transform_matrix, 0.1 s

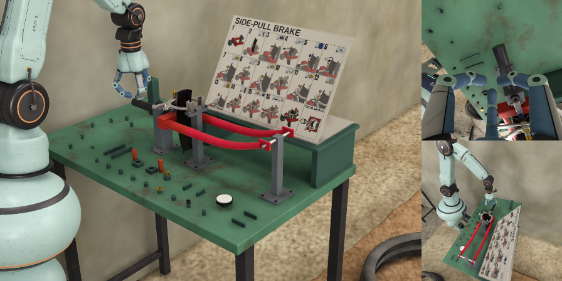R 377 -46 160, 0 0 -100, 43 -90 0, 20, tips 0 -18 133, 15 9 133, -16 10 133. Base. Camera -977 -1106 826, 78 46 -43, 50 -87 -3
matrix: 0.901 0.433 0.005 0.377 0.433 -0.901 0.001 -0.046 0.004 0.001 -1.000 0.160; gripper: 0.020; thumb: 0.000 -0.018 0.133; index: 0.015 0.009 0.133; middle: -0.016 0.010 0.133
base: 0.000 0.000 0.000

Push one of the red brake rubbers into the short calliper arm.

matrix: 0.898 0.441 0.005 0.332 0.441 -0.898 0.000 -0.065 0.004 0.002 -1.000 0.136; gripper: 0.021; thumb: 0.000 -0.019 0.133; index: 0.016 0.009 0.133; middle: -0.016 0.009 0.133
